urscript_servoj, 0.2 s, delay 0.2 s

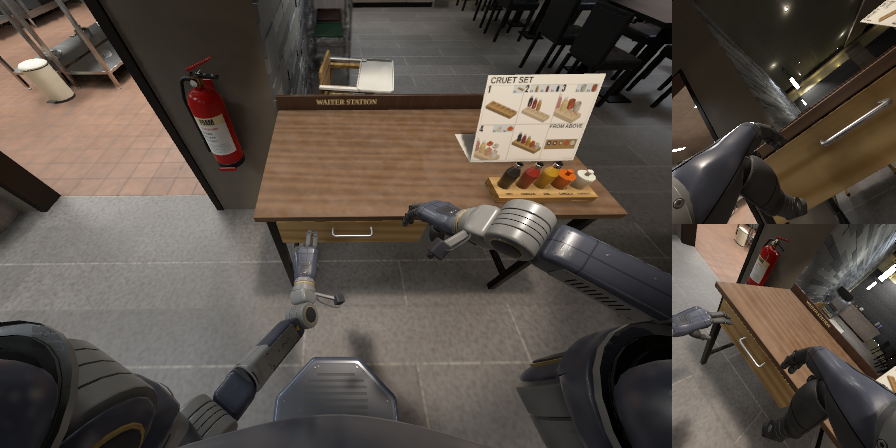R joints 79 77 -100 127 53 -54 33, 414 -199 966, 8 3 -100, 92 39 8, 80, tips 15 -1 124, 24 94 126, 7 94 125, -10 40 66, -21 40 59. L joints -25 -3 -5 61 -133 -42 141, 512 74 744, 79 -1 -61, -61 0 -79, 83, tips 16 2 124, 24 -96 125, 6 -95 125, -10 -40 66, -22 -40 58. Torso joints 600. Base. Head 0 54. Camera 105 -1 1451, 58 0 -81, 0 -100 0
servoj([1.3784, 1.3483, -1.7375, 2.2185, 0.9170, -0.9369, 0.5802]) # right
rq_move(43) # right
set_thumb([0.015, -0.001, 0.124]) # right
set_index([0.024, 0.094, 0.126]) # right
set_middle([0.007, 0.094, 0.125]) # right
set_ring([-0.010, 0.040, 0.066]) # right
set_little([-0.021, 0.040, 0.059]) # right
servoj([-0.4432, -0.0500, -0.0867, 1.0625, -2.3133, -0.7412, 2.4681]) # left
rq_move(34) # left
set_thumb([0.016, 0.002, 0.124]) # left
set_index([0.024, -0.096, 0.125]) # left
set_middle([0.006, -0.095, 0.125]) # left
set_ring([-0.010, -0.040, 0.066]) # left
set_little([-0.022, -0.040, 0.058]) # left
set_torso([0.600])
set_base([0.000, 0.000, 0.0000])
set_head([0.0000, 0.9492])

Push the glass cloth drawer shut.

servoj([1.5283, 1.3230, -1.7917, 2.2904, 0.8634, -0.8719, 0.5432]) # right
set_thumb([0.015, 0.000, 0.124]) # right
servoj([-0.4078, -0.2619, -0.0844, 1.4193, -2.2163, -0.5781, 2.3049]) # left
rq_move(39) # left
set_thumb([0.015, 0.002, 0.124]) # left
set_index([0.024, -0.095, 0.125]) # left
set_middle([0.006, -0.094, 0.125]) # left
set_little([-0.021, -0.040, 0.059]) # left
set_base([0.000, 0.000, -0.0001])
